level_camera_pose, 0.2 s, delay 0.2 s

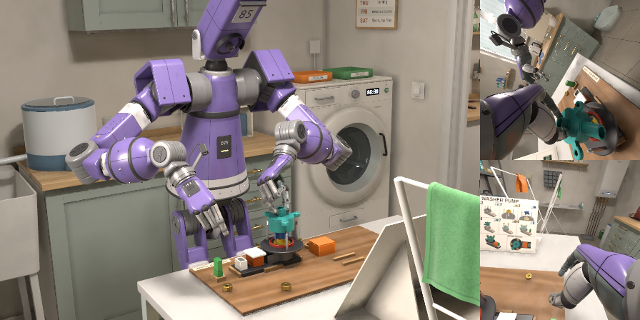R -58 500 1345, 45 89 12, 26 0 -97, 23, tips 15 21 125, 15 74 125, 6 43 74, -10 40 66. L 92 505 1486, 28 86 -42, 83 0 56, 9, tips 15 -30 124, 15 -64 125, 6 -45 63, -10 -43 56. Base. Camera 665, -1 24 97, 100 3 0
R486625586545589512526500403023t500500500i500500500m500500500r500500500 L523626622528586458583500556009t500500500i500500500m500500500r500500500 B500500500

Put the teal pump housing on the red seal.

Rt499500499m500500499 L523627621528586458583500556000t501484495i502513496
